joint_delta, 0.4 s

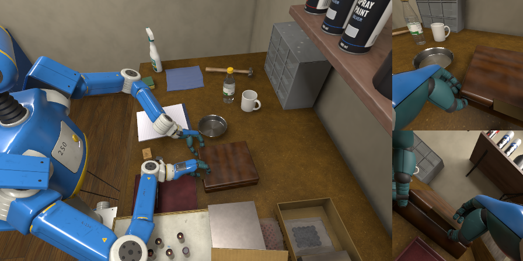R joints 54 46 -83 116 -18 -82 102, 590 -80 64, 62 -1 -79, 79 -2 62, 29, tips 15 25 124, 21 69 126, 4 69 125. L joints 50 45 -66 108 24 -69 134, 597 54 29, 25 -57 -78, -76 -62 21, 25, tips 14 -27 124, 21 -67 126, 4 -66 125. Torso joints 654. Base. Camera 526 -546 892, 7 64 -76, 98 -17 -6

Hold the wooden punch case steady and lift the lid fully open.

R507508507512508496490499t500502500i500500500m500500500 L501498500498501502499484t501495499i500508498m500501500 B500500500
